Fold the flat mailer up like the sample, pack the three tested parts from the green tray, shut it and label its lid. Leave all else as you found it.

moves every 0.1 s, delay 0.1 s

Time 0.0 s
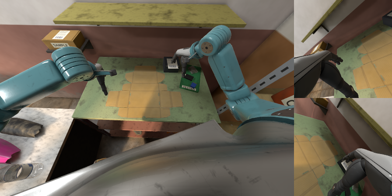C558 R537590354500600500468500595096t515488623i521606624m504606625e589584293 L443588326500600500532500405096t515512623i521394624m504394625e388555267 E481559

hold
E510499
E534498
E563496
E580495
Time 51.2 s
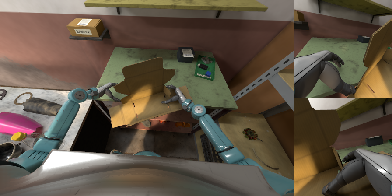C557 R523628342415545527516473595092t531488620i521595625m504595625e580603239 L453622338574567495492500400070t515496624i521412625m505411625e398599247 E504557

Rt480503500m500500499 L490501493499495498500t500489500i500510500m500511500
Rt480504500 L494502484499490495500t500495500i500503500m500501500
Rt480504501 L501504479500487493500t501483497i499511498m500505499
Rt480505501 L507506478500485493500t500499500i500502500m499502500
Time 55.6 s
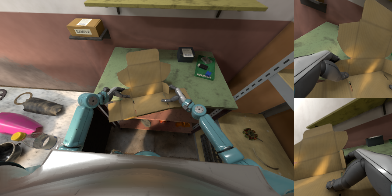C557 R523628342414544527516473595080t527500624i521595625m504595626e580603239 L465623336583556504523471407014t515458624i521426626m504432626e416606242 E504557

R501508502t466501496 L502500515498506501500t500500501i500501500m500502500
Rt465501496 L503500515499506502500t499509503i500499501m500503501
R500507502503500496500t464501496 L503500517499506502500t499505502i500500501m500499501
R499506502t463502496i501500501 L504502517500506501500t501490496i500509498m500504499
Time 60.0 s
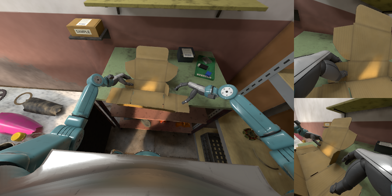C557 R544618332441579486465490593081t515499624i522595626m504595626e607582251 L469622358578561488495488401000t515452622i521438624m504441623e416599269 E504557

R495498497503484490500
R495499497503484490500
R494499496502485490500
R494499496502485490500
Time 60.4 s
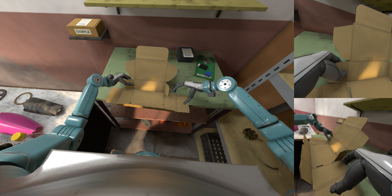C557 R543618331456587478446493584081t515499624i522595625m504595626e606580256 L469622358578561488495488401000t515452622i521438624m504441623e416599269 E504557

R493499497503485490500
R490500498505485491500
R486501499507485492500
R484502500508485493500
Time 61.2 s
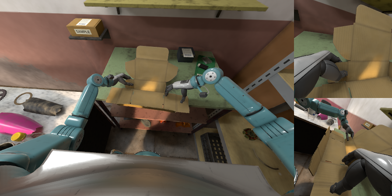C557 R533619329489598483414499552081t515499624i522595625m504595626e599579267 L469622358578561488495488401000t515452622i521438624m504441623e416599269 E504557

R472507510509486495500
R465509517509487496500m499501500
R463511521507489497500
R468512522505493499500
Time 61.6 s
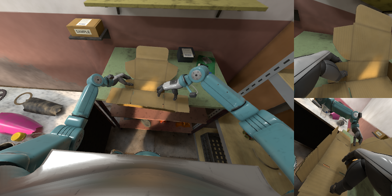C557 R522622334498600495405500532081t515499624i522595625m504594626e589580275 L469622358578561488495488401000t515453622i521438624m504441623e416599269 E504557

R479513518503497500500
R490514510
R497514504501500500500m501500500
R500513500
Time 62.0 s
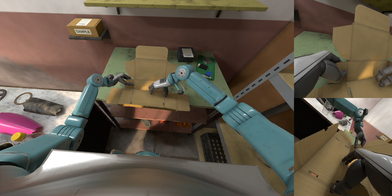C557 R512627341500600500403500526081t515499624i522595625m504595626e579580281 L469623358578561488495488401000t515453622i521438624m504441623e416599269 E504557

R502515499
R502515499
R503516499m500503501
Rt500502501m499504501
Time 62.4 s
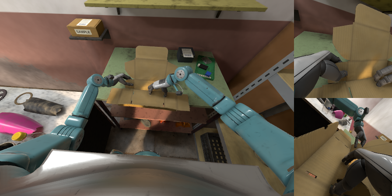C557 R511628343499600502403499526082t515497624i522595625m505593624e578581282 L469623358578561489495488401000t515452622i521438624m504441623e416599269 E504557

Rt500503501i499501500m499505501
Lt500485493
Rm499506501
R500501502500500500500t500504501
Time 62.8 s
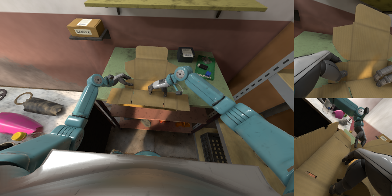C557 R511628343499600502403499526082t515497624i521595626m505592625e578581282 L469623358578561489495488401000t515452622i521438624m504441623e416599269 E504557

Rm499507502
hold
Rt499502500m499501500
Rt499501500
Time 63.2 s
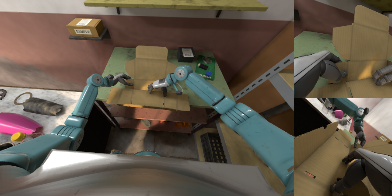C557 R511627343499600502403499526081t516500625i521595626m504597626e578580281 L469622358578561488495488401000t515453622i521438624m504441623e416599269 E504557

hold
R500500501500500500500
Rt499500500m501499500
hold
Rm501498500
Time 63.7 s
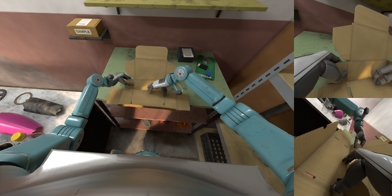C557 R511627343499600502403499526082t515500625i521595626m504597626e578580281 L469623358578561488495488401000t515453622i521438624m504441623e416599269 E504557

Lt500486494
R502506499499500500500 Lt500493497i500506498m500503499
R504513497498499499500t500499499 L501502499500499500500t500500499i500499500m500499500
R505516497498498499500 L501502498500498500500t500501500
R506516498498497499500 L501502497500497500500t500502500i500499500m500498500
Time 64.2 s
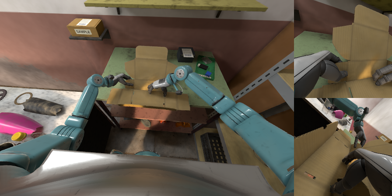C557 R511628343499600502403499525082t515499624i521595626m504596625e577580282 L469623358578561490496488401001t516454622i521436624m504440624e416599268 E504557

R507516499498497499500 L501502497500497500500t500502500i500499500m500498500
R507516499498496499500m500498501 L501502497499497500500t499504500i500498500m500497500
R507516499t498498500m500498501 L495501498500497500500t499516501i500490500m500489500
L485501501501498499500t500523502i499482500m500483501
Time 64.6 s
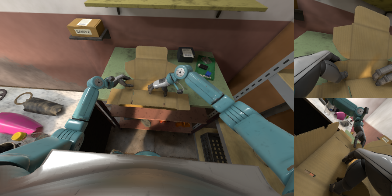C557 R512628344499600501402499521081t518500624i521595625m504597625e577580283 L469623357579561493500488401007t515457622i522432625m504437624e417600266 E504557

Rt496497500m501497501 L473500504502498498500t500526502i499477499m500480501
Rt495497500 L466501505502497497500t500522501i500483500m500484501
L464501507503496497500i500494500m500492500
Rt494497500m501496502 L466501511504495498500t500508500i500502501m500499501
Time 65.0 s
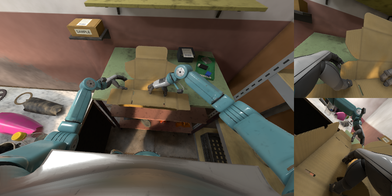C557 R512628344500600501402499521082t517499624i521595625m504597624e577580283 L457623358581559498504491400058t515485624i521409625m504415625e412600264 E504557

L473500518505491498500i500505501
Rm500495502 L483500526505486498500i500505500m500502500
L496501529505486497500i500504500
L508503528504490497500
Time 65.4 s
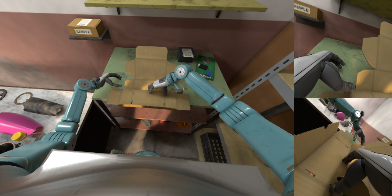C557 R512628344499600501402499521083t516498625i521595625m504596625e577580283 L447623367582555514518498402060t515490624i521414625m504416625e411600264 E504557

Rt495498499 L519505517503496496500
Rm500495501 L528507502502501495500
L528504485501505494500
L522499473501508494500
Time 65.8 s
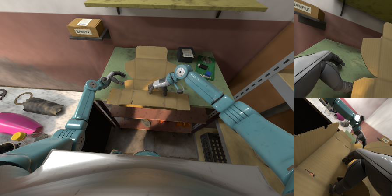C557 R512628344499600501402499521083t516497624i521595625m504596625e577580283 L457624370586548518521500402059t514490624i521416625m504416625e419601265 E504557

Rt495499500m501495502 L522494470501510495500
Rt495500500 L527491474500510497500t501501500
L534493485500509499500
L539499498500508500500e506498510
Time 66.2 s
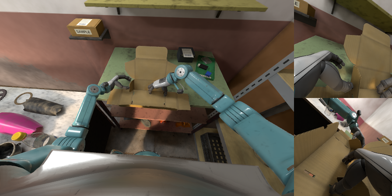C557 R512628344499600501402498521083t515497625i521595625m504595625e577580283 L466621359590544508509500400058t514489624i521416625m504416625e419603260 E504557

Rm500495501 L537505509500507500500t502502500e507495520
Rt495500499 L528509514499505500500t502502500e507493523
Rt495501499 L518508512499503500500e504493518
L509504507e499495510
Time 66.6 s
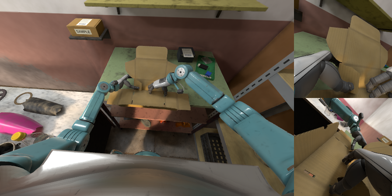C557 R512628344499600501402498521084t515496624i521595625m504595625e577580283 L479623361590543500500500400060t515491624i521416625m504416625e422601266 E504557

Rt495503500 L504502503e497498504
hold
Rt496504501
Rt496505501m502497502 Lt500499500
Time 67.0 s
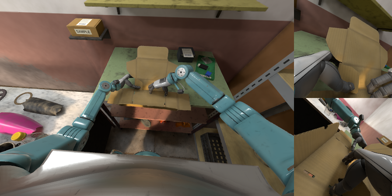C557 R512628344498600502402498521084t515496624i521595625m503594625e577580283 L480623362590543499500500400060t516491624i521416625m504416625e421600269 E504557

Rt496506501 L499500498500500501500
Rm502498502 L493497494500499502500
Rt496506500 L481494489500497503500i501501500
Rt496506500 L466493487500496504500t499499500
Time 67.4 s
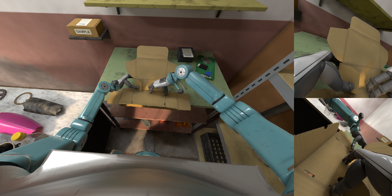C557 R512627344499600502402498522083t515497624i521595625m504595625e577580283 L476622360589545501502500400060t516491624i521416625m504416625e417601265 E504557

L459497482500497505500
Rt496507501 L459502475499497507500
L464505467499498508500i499500500
L469504461500501508500
